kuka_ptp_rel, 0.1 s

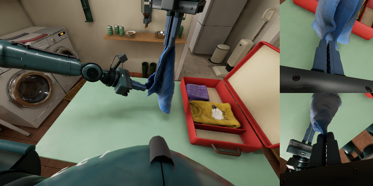R joints 133 13 -107 77 132 -94 93, 440 -26 390, 0 1 -100, -55 -83 -1, 4. L joints 115 50 -129 121 119 -7 -29, 444 50 193, 30 -80 -52, -94 -34 -3, 2. Torso joints 376. Base. Head 9 46. Camera 109 12 506, 69 10 -72, 15 -99 0

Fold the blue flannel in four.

R: PTP_REL {A1 -0.16, A2 -0.38, A3 -0.53, A4 -0.47, A5 -0.22, A6 0.01, A7 -3.02}
R: GRIP(3.5)
L: PTP_REL {A1 -0.20, A2 0.27, A3 1.00, A4 -0.93, A5 0.45, A6 -2.80, A7 -1.03}
L: GRIP(0.0)
SET_torso({t1 2.1})
